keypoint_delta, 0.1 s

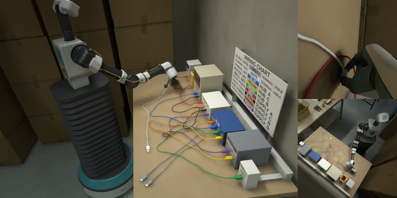R 141 802 1520, 57 70 43, -60 0 80, 1, tips 15 37 124, 15 63 125, 7 44 65, -9 41 57, -21 40 52. Base. Camera 1658, -6 53 84, 99 10 0

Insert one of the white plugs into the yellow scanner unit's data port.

R500479474499500502505500495t502516494i503481493m500501498r499501499l500501500 B500500500
